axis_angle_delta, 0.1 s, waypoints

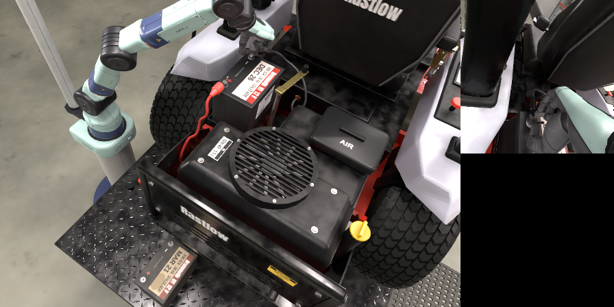R 550 227 1319, 0 0 -100, 47 88 0, 12, tips 17 28 107, 17 66 107, 6 43 75, -10 40 66, -21 39 59. Camera 859 -480 1929, -23 50 -83, 84 54 9

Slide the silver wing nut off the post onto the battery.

position: 0.0 0.0 -0.7; rotation: 0.49 -0.87 -0.03 0.1; thumb: 0.0 0.0 -0.1; index: 0.0 0.0 0.0; middle: 0.0 0.0 0.0; ring: 0.1 0.0 -0.1; little: 0.0 -0.1 -0.1
